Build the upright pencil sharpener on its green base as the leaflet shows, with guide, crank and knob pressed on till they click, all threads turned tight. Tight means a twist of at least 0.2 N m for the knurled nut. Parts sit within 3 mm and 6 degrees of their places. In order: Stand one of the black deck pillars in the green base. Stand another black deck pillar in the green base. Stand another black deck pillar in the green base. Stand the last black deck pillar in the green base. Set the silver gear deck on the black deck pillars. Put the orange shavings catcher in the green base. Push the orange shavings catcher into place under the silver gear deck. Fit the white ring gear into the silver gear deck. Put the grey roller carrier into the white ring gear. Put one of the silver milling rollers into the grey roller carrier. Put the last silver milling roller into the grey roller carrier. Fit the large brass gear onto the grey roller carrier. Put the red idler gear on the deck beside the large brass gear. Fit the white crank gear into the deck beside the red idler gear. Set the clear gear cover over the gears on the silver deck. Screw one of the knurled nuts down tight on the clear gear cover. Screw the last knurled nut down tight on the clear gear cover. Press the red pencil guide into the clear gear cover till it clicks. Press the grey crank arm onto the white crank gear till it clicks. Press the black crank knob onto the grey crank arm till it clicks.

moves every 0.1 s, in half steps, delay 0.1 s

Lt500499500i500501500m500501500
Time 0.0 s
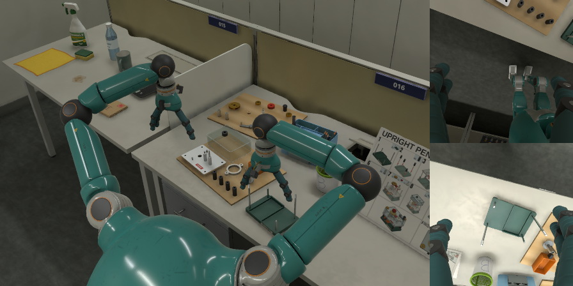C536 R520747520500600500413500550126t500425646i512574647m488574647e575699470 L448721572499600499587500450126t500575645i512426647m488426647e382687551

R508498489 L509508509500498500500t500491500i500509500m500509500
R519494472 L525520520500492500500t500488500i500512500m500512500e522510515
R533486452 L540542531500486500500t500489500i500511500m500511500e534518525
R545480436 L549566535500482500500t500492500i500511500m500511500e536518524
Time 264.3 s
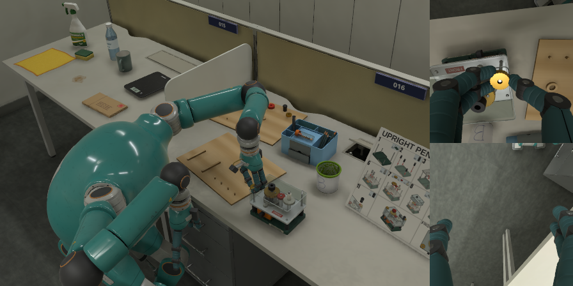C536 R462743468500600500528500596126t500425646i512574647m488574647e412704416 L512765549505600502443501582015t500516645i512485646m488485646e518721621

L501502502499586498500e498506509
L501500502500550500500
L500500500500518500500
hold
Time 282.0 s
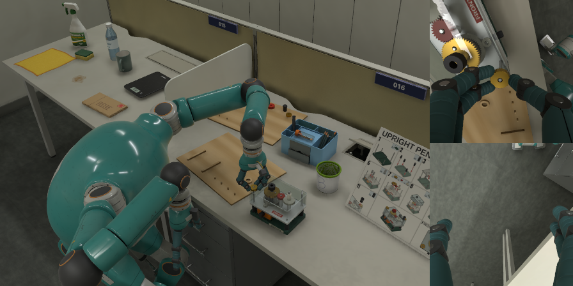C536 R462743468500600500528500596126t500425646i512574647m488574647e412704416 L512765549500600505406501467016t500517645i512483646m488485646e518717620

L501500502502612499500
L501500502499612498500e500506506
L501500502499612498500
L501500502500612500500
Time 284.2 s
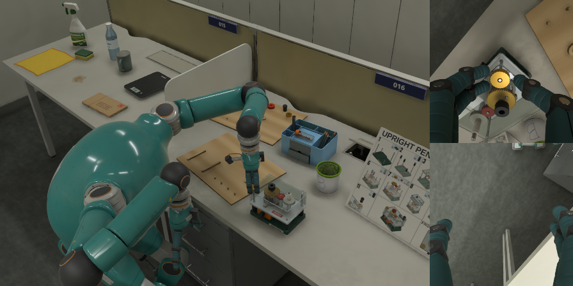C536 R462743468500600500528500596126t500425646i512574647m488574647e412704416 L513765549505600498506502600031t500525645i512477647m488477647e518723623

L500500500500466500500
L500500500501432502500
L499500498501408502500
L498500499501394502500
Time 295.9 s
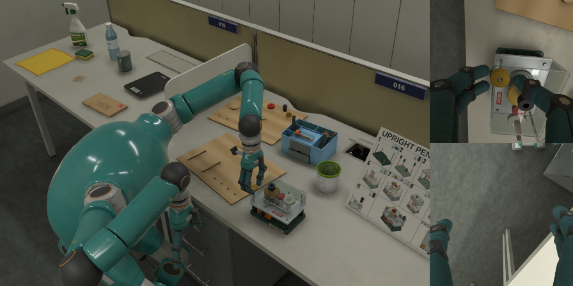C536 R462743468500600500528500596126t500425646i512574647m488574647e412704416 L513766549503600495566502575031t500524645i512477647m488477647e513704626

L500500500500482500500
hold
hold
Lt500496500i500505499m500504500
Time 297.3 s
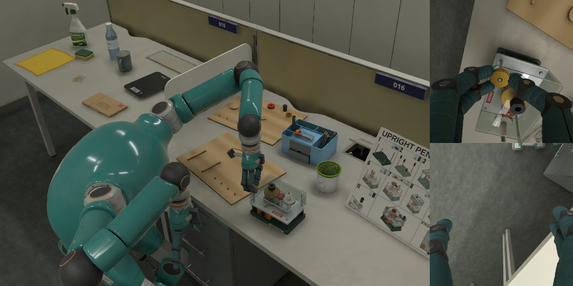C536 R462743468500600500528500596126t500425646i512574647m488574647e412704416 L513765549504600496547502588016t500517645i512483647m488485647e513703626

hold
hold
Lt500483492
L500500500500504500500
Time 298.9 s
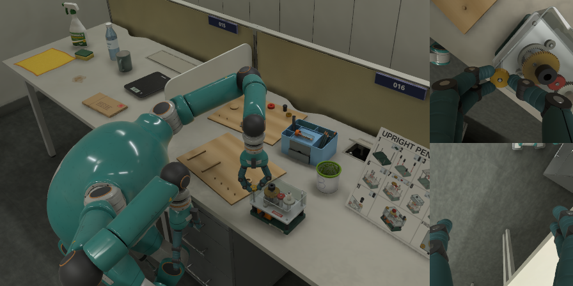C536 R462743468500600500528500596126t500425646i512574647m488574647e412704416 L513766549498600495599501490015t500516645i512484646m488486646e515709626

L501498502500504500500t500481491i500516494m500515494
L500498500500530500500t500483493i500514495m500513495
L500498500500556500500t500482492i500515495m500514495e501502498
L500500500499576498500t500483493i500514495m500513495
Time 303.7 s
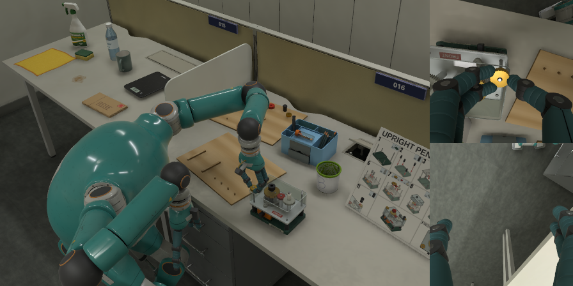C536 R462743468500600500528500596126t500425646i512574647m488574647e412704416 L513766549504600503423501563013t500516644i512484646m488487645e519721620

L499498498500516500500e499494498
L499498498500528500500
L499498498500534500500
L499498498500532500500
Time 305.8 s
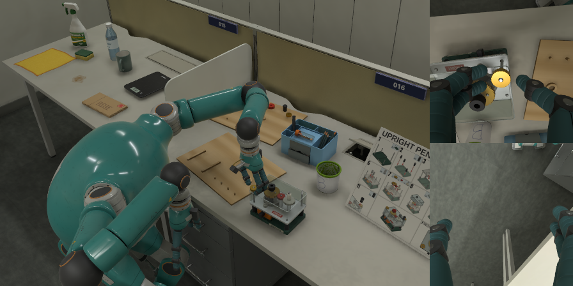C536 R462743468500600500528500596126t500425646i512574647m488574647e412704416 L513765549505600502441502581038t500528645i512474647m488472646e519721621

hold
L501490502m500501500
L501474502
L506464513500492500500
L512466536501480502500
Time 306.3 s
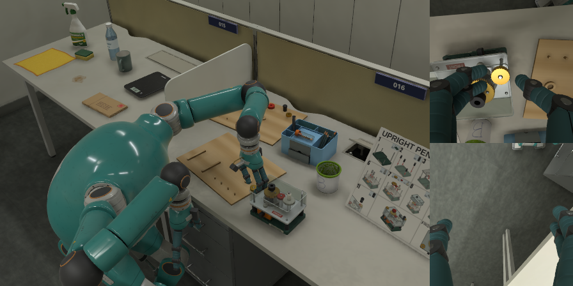C536 R462743468500600500528500596126t500425646i512574647m488574647e412704416 L513763549505600502441502581036t500527646i512474647m488474647e518720621

L520474557499466502500
L524482570498450501500e475482567
L528488579500438500500e469482575
L530490587501432502500e463486577
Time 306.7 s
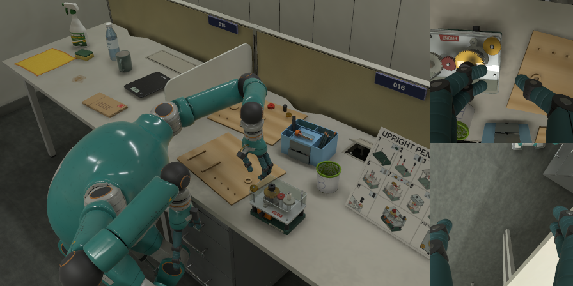C536 R462743468500600500528500596126t500425646i512574647m488574647e412704416 L516757558504600502427502568036t500527646i512474647m488474647e515716631

L532492593501430502500
L533494597501430502500
L535494596500430500500
L535496598500428500500
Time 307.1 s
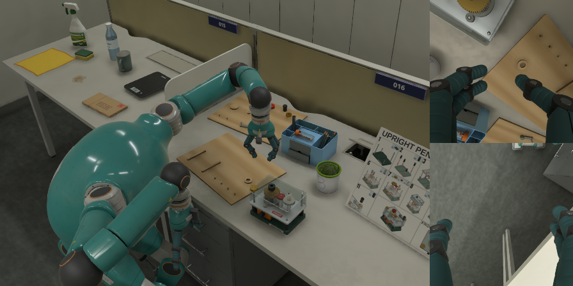C536 R462743468500600500528500596126t500425646i512574647m488574647e412704416 L523755580502600503401501517036t500527646i512474647m488474647e506714648

L533498599500428500500
L533500599500430500500
L534500601500430500500
L534502601500430500500
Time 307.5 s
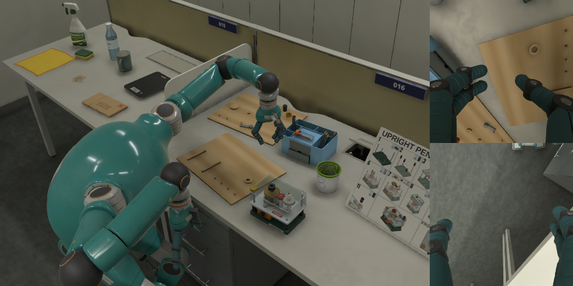C536 R462743468500600500528500596126t500425646i512574647m488574647e412704416 L530755601500600503407501464036t500527646i512474647m488474647e494713662

L534504601500430500500
L534504601499430498500
L534506601499428498500
L534508601499428498500
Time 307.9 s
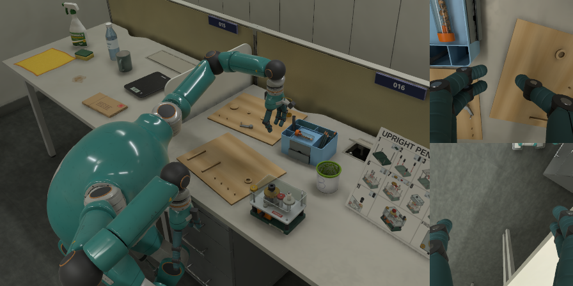C536 R462743468500600500528500596126t500425646i512574647m488574647e412704416 L537755623498600502438500421036t500527646i512474647m488474647e483711670

L533508599500430500500
L533510599502430499500
L533514599501430498500
L533516599501430498500
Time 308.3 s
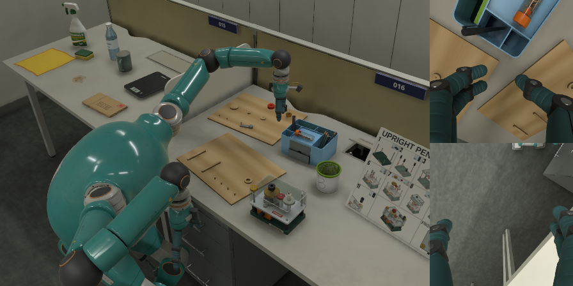C536 R462743468500600500528500596126t500425646i512574647m488574647e412704416 L545757644498600500488500401036t500527646i512474647m488474647e478711673

L533518599501430498500
L533522597501430498500
L531524597501430498500
L530528595502430499500e525512487
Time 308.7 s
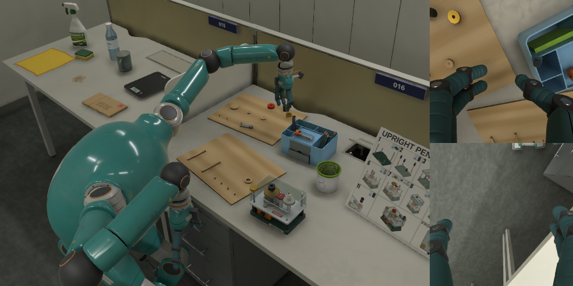C536 R462743468500600500528500596126t500425646i512574647m488574647e412704416 L552761666499600499540500408036t500527646i512474647m488474647e479712673

L529536590502432499500e533514483
L528540579501436498500
L524552570501446498500
L520568557502464499500
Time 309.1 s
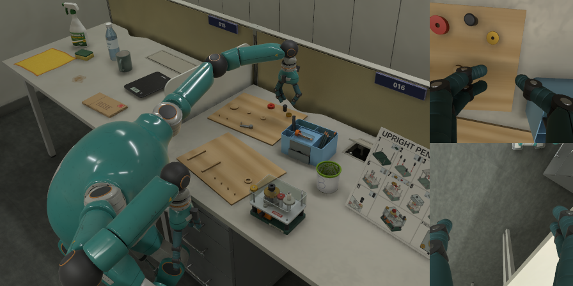C536 R462743468500600500528500596126t500425646i512574647m488574647e412704416 L558768685499600499580500440036t500527646i512474647m488474647e486716669

L514572536502480499500
L506564515
L501544504
L500520500
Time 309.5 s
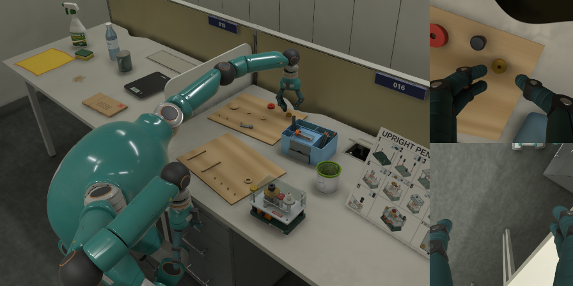C536 R463743468500600500528500596126t500425646i512574647m488574647e412704416 L561783694499600499590500456036t500527646i512474647m488474647e492723666

hold
hold
L501516502
L501532502
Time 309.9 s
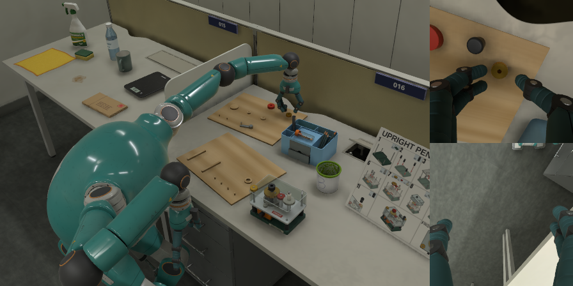C536 R462743468500600500529500596126t500425646i512574647m488574647e412704416 L561785694500600500590500456036t500527646i512474647m488474647e492724666

L501532502
L500520500
L498512501502500499500
L500508500
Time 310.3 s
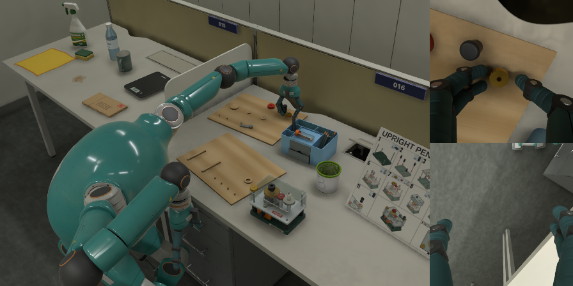C536 R462743468500600500528500596126t500425646i512574647m488574647e412704416 L561791694500600500590500456036t500527646i512474647m488474647e493726666

hold
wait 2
L500502500
L500498500
Lt500501500
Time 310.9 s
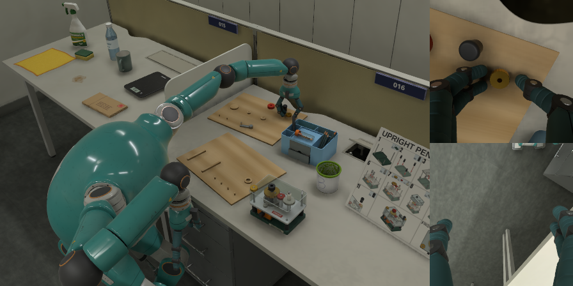C536 R462743468500600500528500596126t500425646i512574647m488574647e412704416 L561792694500600501590500456036t500527646i512474647m488474647e492726666

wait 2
Lt500495500i500505500m500505500
hold
Lt500495500i500505500m500505500
Lt500495500i500505500m500505500
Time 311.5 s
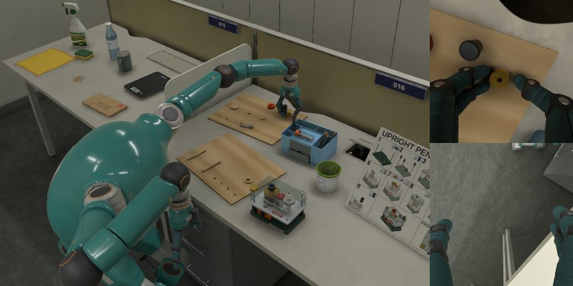C536 R462743468500600500528500596126t500425646i512574647m488574647e412704416 L561792694500600501590500456030t500524646i512477647m488477647e492726666

Lt500495500i500505500m500505500
Lt500495500i500505500m500505500
Lt500495500i500505500m500505500
Lt500499500i500502500m500501500
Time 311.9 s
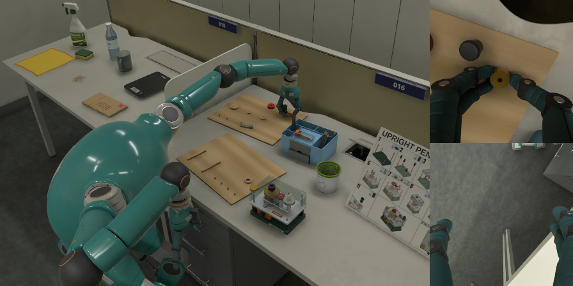C536 R462743468500600500528500596126t500425646i512574647m488574647e412704416 L561792694500600501590500456019t500519646i512482647m488482647e492726666

Lt500496498i500503499m500503499
Lt500491496i500506497m500506497
Lt500488495i500508496m500509496
Li500508497m500508497
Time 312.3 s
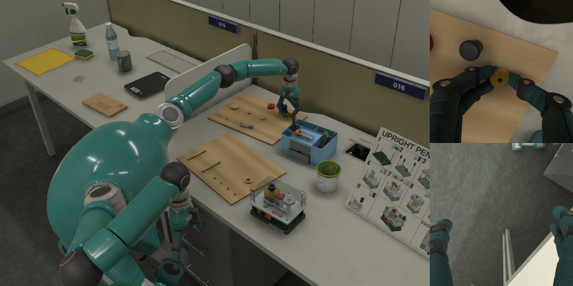C536 R462743468500600500528500596126t500425646i512574647m488574647e412704416 L561792694500600501590500456017t500517645i512484646m488483646e492726666

L500496500
L500490500
L501482502
L500474500
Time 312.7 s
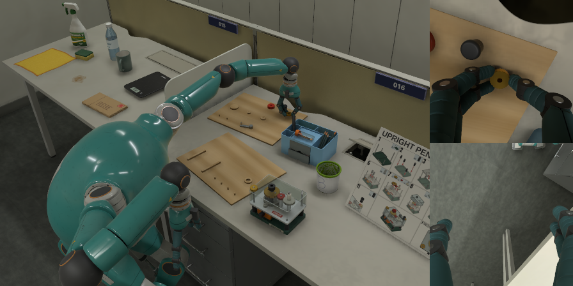C536 R462743468500600500528500596126t500425646i512574647m488574647e412704416 L561791694500600501590500456016t500517645i512484646m488484646e492725666

L500476500
L500488500
hold
hold
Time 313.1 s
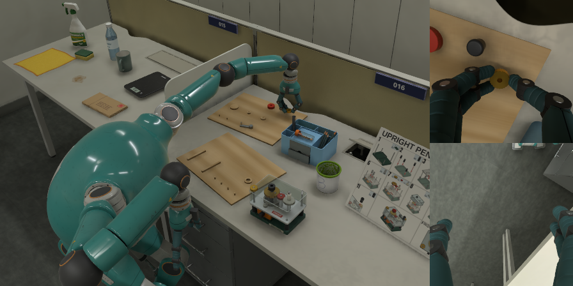C536 R462743468500600500528500596126t500425646i512574647m488574647e412704416 L561786694500600501590500456016t500517645i512484646m488484646e492724666

L499472488
L499444473
L498424457
L498418440
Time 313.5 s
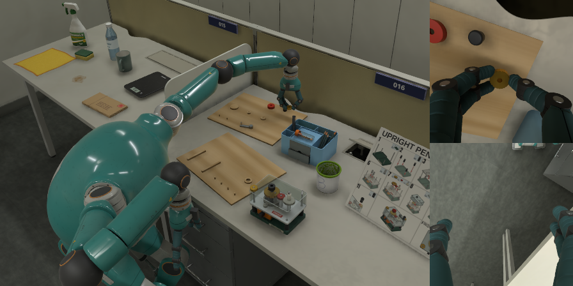C536 R462743468500600500528500596126t500425646i512574647m488574647e412704416 L561781691500600501590500456016t500517645i512484646m488484646e490721667

L495420429
L496428418498500501500
L495438408
L494448402
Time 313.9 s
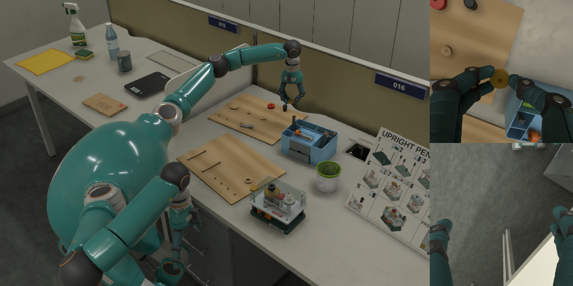C536 R462743468500600500528500596126t500425646i512574647m488574647e412704416 L560764676500600501590500456016t500517645i512484646m488484646e487715669

L495458398
L496464395498502501500
L494472394e517492485
L493478392e522494482
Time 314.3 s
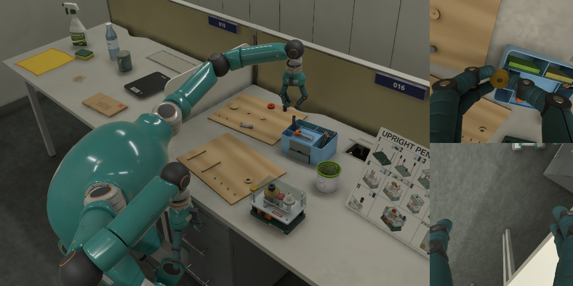C536 R462743468500600500528500596126t500425646i512574647m488574647e412704416 L559754655500600501590500455016t500517645i512484646m488484646e488713667

L494484390e529496476
L494490390499502502500
L494492390
L496494389
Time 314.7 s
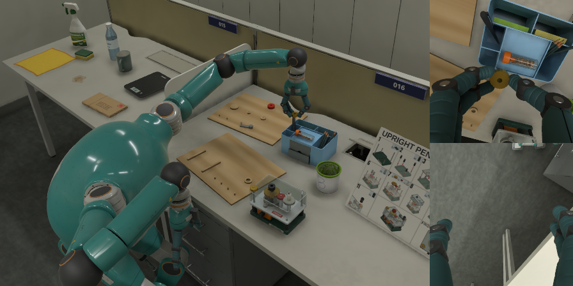C536 R462743468500600500528500596126t500425646i512574647m488574647e412704416 L558750631500600501589501455016t500517645i512484646m488484646e493712662

L496498389498500499500
L494504390
L493506390498502501500e541502447
L492508388e540496441
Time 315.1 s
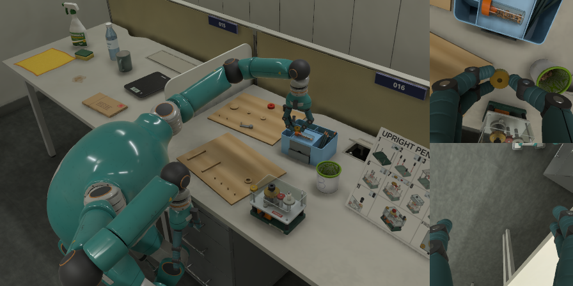C536 R462743468500600500528500596126t500425646i512574647m488574647e412704416 L556750604500600501589500454016t500517645i512484646m488484646e502713653

L492510388
L491512391501500502500
L493514392501502502500
L493518392
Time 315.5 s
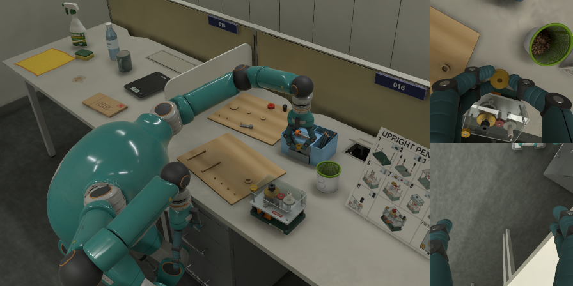C536 R462743468500600500528500596126t500425646i512574647m488574647e412704416 L555752580499600501589502454016t500517645i512484646m488484646e511713639

L493520392
L493520392
L494522394
L495524400
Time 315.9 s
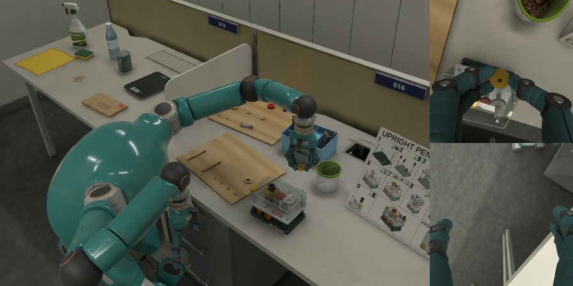C536 R462743468500600500528500596126t500425646i512574647m488574647e412704416 L553756560499600501588502453016t500517645i512484646m488484646e518715621

L494522419
L496518441
L498510469
L499502490
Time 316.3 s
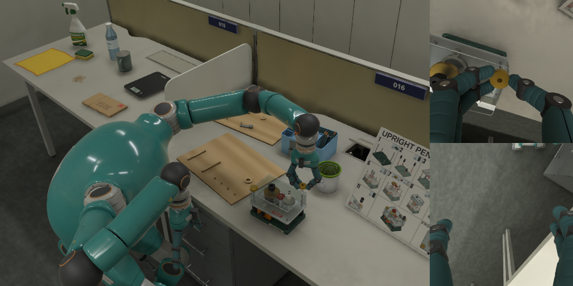C536 R462743468500600500528500596126t500425646i512574647m488574647e412704416 L552761542499600501588502453016t500517645i512484646m488484646e520717606

hold
hold
L500502500499500502500
L500502500499500504500
L498504501501500504500
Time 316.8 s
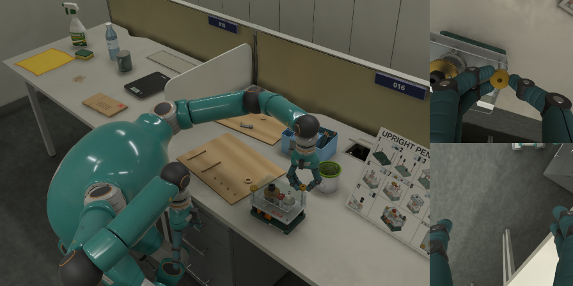C536 R462743468500600500528500596126t500425646i512574647m488574647e412704416 L552761540499600501588501453016t500517645i512484646m488484646e520718605

hold
L500504500
L500504500
L500504500
